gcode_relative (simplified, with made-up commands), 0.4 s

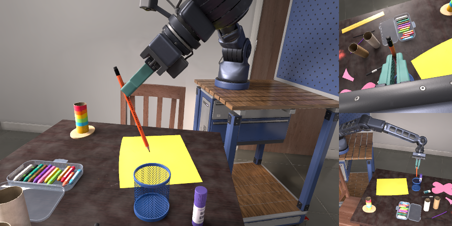R 752 687 285, 65 -22 -73, -32 -95 1, 6. Camera 760 1106 390, -19 -92 -35, -98 19 4

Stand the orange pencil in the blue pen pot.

G91 G1 X0.1 Y0.5 Z-5.6 A0.0 B0.0 C0.0 S0.0
